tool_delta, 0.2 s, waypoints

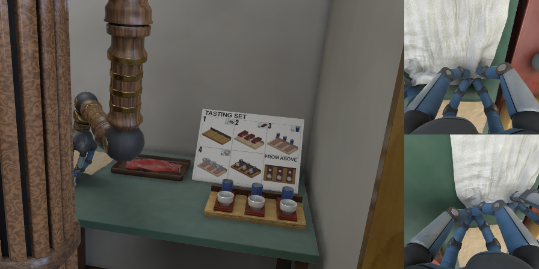R -452 580 1346, -20 98 3, -56 -15 81, 0, tips 0 -4 177, 13 -1 169, 4 16 175, -12 6 179. L -597 599 1364, 0 100 0, -82 0 -58, 31, tips 0 29 178, 18 0 179, 0 -22 179, -16 0 179. Base. Camera 617, 2 28 96, 100 -6 0

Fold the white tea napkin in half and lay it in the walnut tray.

R500500499500498500499t500525481i486501491m496469478r539495469 L500502503500499500501t500499500i502499499m500499500r505500500 B500500501
